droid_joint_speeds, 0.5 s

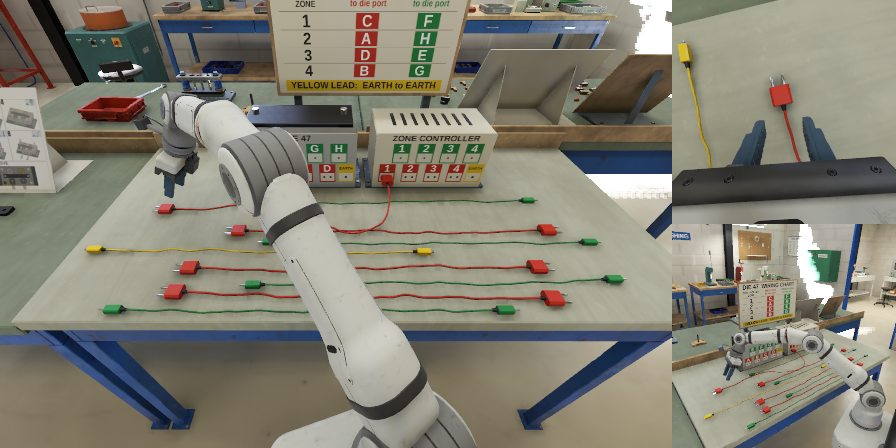R joints -21 47 55 20 61 -51, 744 328 86, 18 38 -91, 90 -43 0, 43. Torso joints 353. Base. Camera 3 125 550, 70 -22 -68, -30 -95 0

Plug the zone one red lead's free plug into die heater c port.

[-0.05, 0.19, -0.24, 0.02, 0.08, -0.07, 0.58, 0.000, 0.000, 0.000, 0.000]
